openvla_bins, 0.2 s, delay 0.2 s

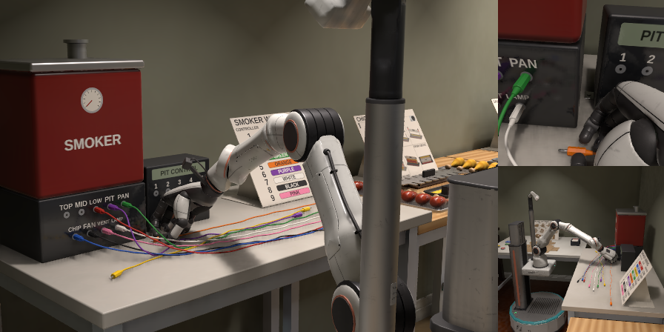R -234 195 1799, -44 89 -11, -52 -15 84, 6, tips 25 47 155, 25 87 157, 9 62 105, -14 57 94, -30 55 85. Base. Camera 522, 0 -98 -18

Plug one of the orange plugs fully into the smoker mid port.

128 128 128 128 128 128 10 128 128 128 128 128 128 128 128 128 128 128 128 128 128 128 128 128 128
